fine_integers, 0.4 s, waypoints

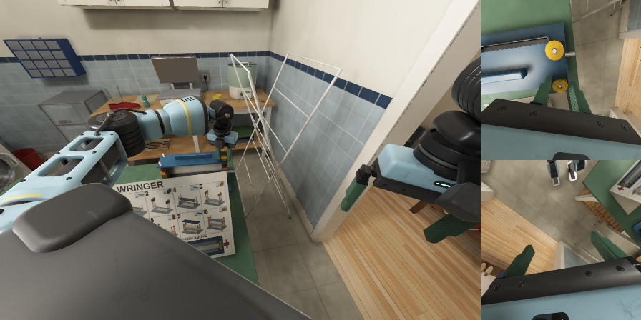R 346 -116 1193, 0 0 -100, 0 100 0, 110. L 561 350 998, -1 0 -100, 22 -98 0, 35. Base. Head 27 40. Camera 105 39 1440, 68 35 -64, 45 -89 0
34647,-11578,119284,-20,-31406,-6,11000,56068,34984,99838,-31199,-3438,190,3519,0,0,0,4713,6973

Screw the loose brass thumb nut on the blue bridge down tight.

34613,-11605,119282,-18,-31409,-8,11000,56068,34918,99812,-26959,-15966,76,3519,-3,7,-1,4711,6965
